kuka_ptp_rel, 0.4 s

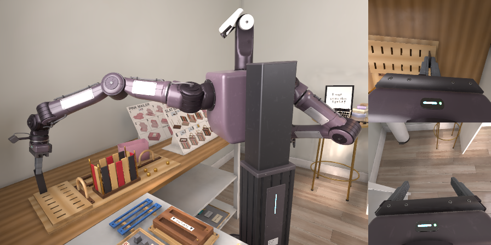R joints -49 31 12 126 25 -60 51, 322 -477 -5, 40 -55 -73, -81 -59 0, 110. L joints 119 61 127 39 27 54 74, 260 856 129, -11 20 -97, 88 47 0, 5. Torso joints 663. Base. Camera -721 499 542, 92 -28 -27, -31 -95 -6

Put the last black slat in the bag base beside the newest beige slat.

R: PTP_REL {A1 -0.01, A2 -0.05, A3 0.05, A4 -0.02, A5 -0.09, A6 0.04, A7 0.03}
L: PTP_REL {A1 1.35, A2 -0.30, A3 -1.18, A4 0.22, A5 0.27, A6 0.46, A7 0.00}
L: GRIP(0.0)
